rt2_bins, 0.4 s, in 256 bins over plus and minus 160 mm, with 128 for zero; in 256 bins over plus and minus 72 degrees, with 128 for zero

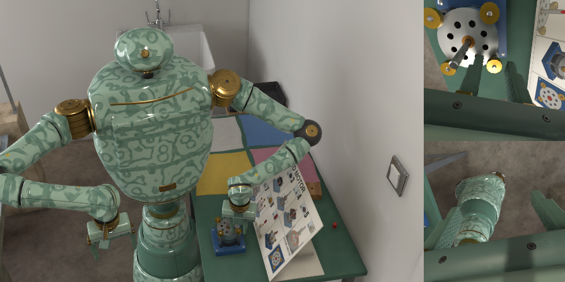R 354 -208 275, 0 1 -100, 1 -100 -1, 98. L 276 207 106, -1 0 -100, 47 88 -1, 31. Base. Camera 1215 -180 1335, -74 23 -63, 32 95 -2

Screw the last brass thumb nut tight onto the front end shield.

0 128 128 128 128 128 128 29 128 128 128 129 129 220 184 128 128 128
